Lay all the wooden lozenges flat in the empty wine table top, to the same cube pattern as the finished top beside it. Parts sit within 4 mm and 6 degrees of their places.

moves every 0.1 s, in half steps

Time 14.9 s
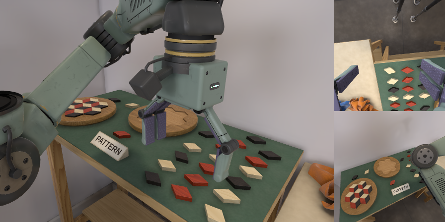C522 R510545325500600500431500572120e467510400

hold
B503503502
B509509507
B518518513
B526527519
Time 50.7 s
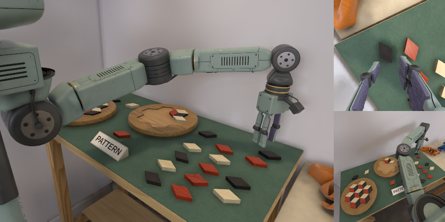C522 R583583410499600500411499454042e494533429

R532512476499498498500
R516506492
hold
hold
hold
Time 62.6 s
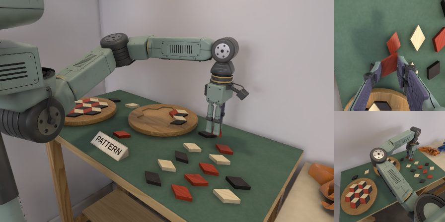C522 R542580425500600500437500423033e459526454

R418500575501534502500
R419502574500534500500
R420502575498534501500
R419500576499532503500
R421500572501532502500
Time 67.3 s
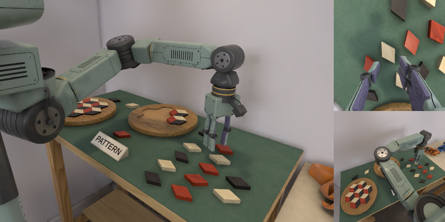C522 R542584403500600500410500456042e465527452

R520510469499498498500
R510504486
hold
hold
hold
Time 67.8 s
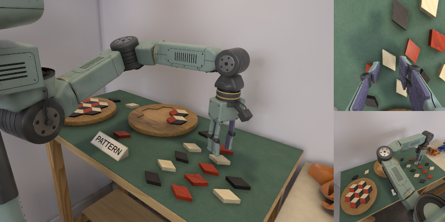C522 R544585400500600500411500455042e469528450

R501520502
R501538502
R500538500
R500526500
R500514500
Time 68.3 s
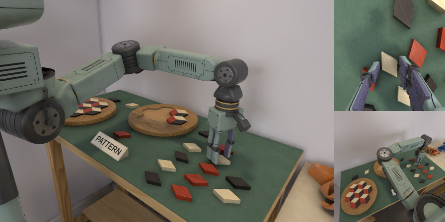C522 R544592400500600500411500455042e469531451

hold
hold
R500500500500500500483
hold
hold
hold
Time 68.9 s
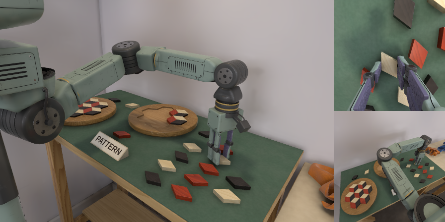C522 R544592400500600500411500455034e469531451

hold
hold
hold
hold
R500480500
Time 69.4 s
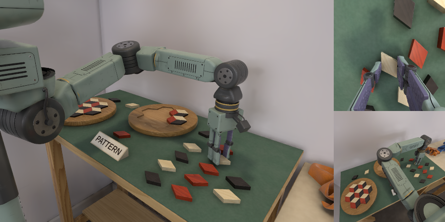C522 R544592400500600500411500455033e469531451

R498460501
R491452516
R484458537501502502500
R475466563500504500500
R467478580500504500500
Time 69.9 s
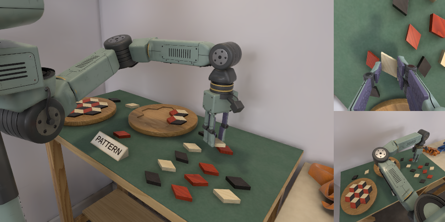C522 R540581410501600500410500457033e463527453

R460488592
R458496598501502502500
R458498598501504502500
R458500598500504500500
R457500601500504500500
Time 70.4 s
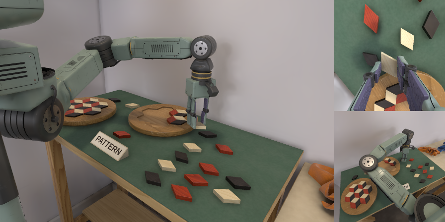C522 R529580436500600499409500459033e444529461

R458500598
R456500599501502502500
R456500599501504502500
R459500600
R459500597500504500500
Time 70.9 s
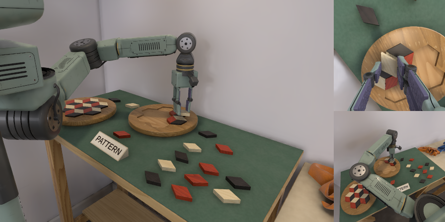C522 R518580463500600499408500462033e429532464

R458500598
R458500598503504501500
R463502585
R468504574500502500500
R476508554500502500500
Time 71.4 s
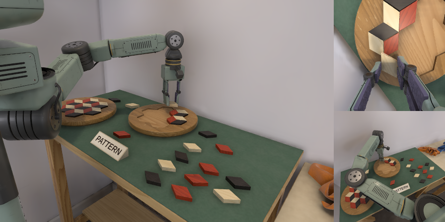C522 R508581486500600499406500465033e422534465

R486508536
R494504516
R498502504
hold
R500500500
R500500500
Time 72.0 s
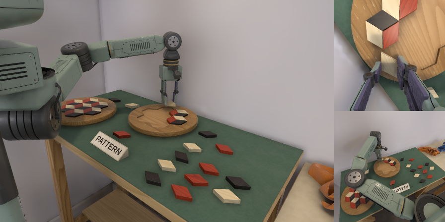C522 R506582490500600500406500465033e421535465

R496510498
R492520496
R493518497
R499512498
R502506496
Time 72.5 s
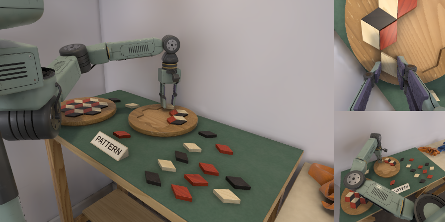C522 R505585489500600500406500465033e419537465

R506506494
R505508497
R502512499
R500510500
R501504502
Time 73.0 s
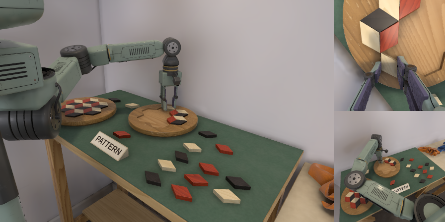C522 R506587488500600500406500465033e419538466

R501502502
hold
hold
R500502500500500500510
R500502500500500500503
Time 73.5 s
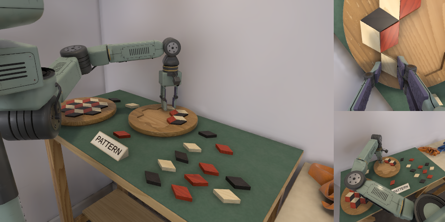C522 R506587488500600500406500465035e419538466

hold
hold
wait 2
R501488502
R498474501500500500506
R484472508500496500500
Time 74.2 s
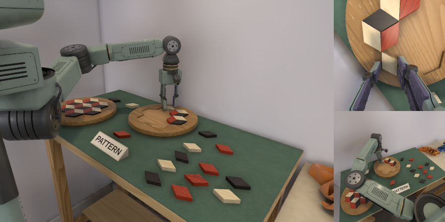C522 R506585489500600500406500465037e419536465

R465478519500492500500
R439482531500488500500
R421482541500488500500e442500493
R407488548500486500500
R404498550498486501500
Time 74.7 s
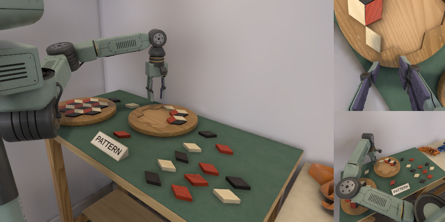C522 R489580497500600500410500456042e407535464

R402500551500488500500
R401500550500488500500
R401500550501486502500
R404502550501486502500
R404504550501486502500
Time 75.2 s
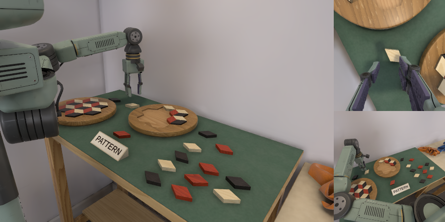C522 R462580511500600500417500445042e390536459

R404508550498488501500
R414516544498488501500
R425520539500488500500
R445518530501490502500
R463512520501494502500
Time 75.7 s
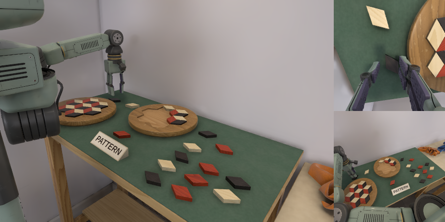C522 R441584523500600499423500436042e382539456

R484506508
hold
hold
hold
hold
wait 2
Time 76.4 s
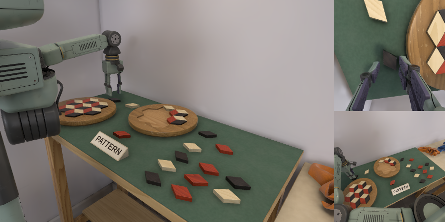C522 R439585524500600500424500435042e381539456

hold
R501518497500498500500
R501534497
R499536498
R499526498
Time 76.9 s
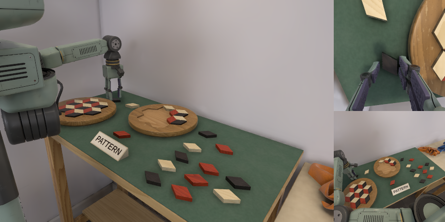C522 R439591523500600499424499435042e380542456

R500514500
R500506500
hold
R500500500500500500483
hold
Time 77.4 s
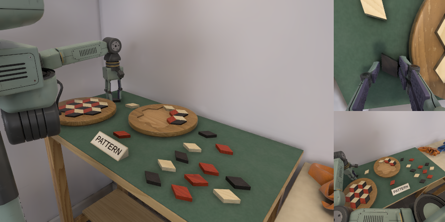C522 R439592523500600500424500435041e380543456

hold
hold
hold
hold
hold
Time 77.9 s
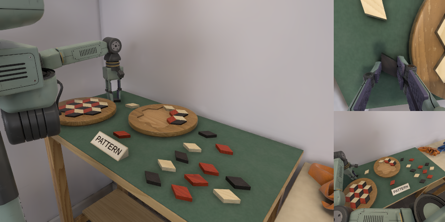C522 R439592523500600500424500435033e380543456

hold
R500480500
R502462499500498500500
R517452489500490500500
R533456478500482500500
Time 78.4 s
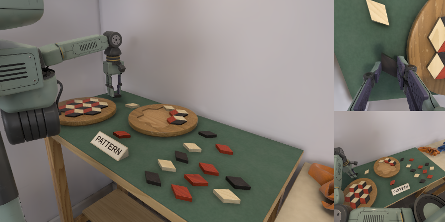C522 R441584522500600500428500431033e381539456

R556468462500478500500
R578476448500476500500
R590490440500476500500
R593496438500474500500
R593500438499474498500
